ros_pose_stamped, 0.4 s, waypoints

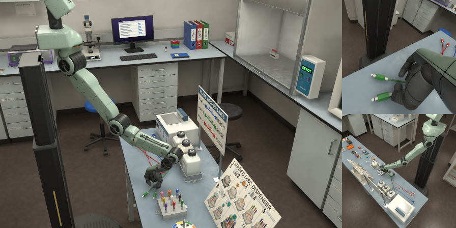R 414 -323 29, -19 -20 -96, -42 90 -10, 8, tips 22 37 128, 24 76 130, 8 52 89, -13 48 80. Base. Camera 93 -1668 1208, 27 85 -46, 95 -30 1
pose: {position: {x: 0.4145, y: -0.3228, z: 0.0291}, orientation: {x: 0.210, y: -0.968, z: 0.079, w: 0.114}}
gripper: {position: 0.0078}
thumb: {thumb_x: 0.0219, thumb_y: 0.0371, thumb_z: 0.1284}
index: {index_x: 0.0236, index_y: 0.0758, index_z: 0.1305}
middle: {middle_x: 0.0083, middle_y: 0.0522, middle_z: 0.0894}
ring: {ring_x: -0.0134, ring_y: 0.0480, ring_z: 0.0799}
base: {forward: 0.0000, left: 0.0000, turn_left: 0.000}

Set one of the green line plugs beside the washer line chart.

pose: {position: {x: 0.3952, y: -0.3234, z: 0.0042}, orientation: {x: 0.209, y: -0.967, z: 0.064, w: 0.130}}
gripper: {position: 0.0081}
thumb: {thumb_x: 0.0219, thumb_y: 0.0370, thumb_z: 0.1284}
index: {index_x: 0.0229, index_y: 0.0756, index_z: 0.1304}
middle: {middle_x: 0.0083, middle_y: 0.0523, middle_z: 0.0888}
ring: {ring_x: -0.0134, ring_y: 0.0480, ring_z: 0.0794}
base: {forward: 0.0001, left: 0.0000, turn_left: 0.000}
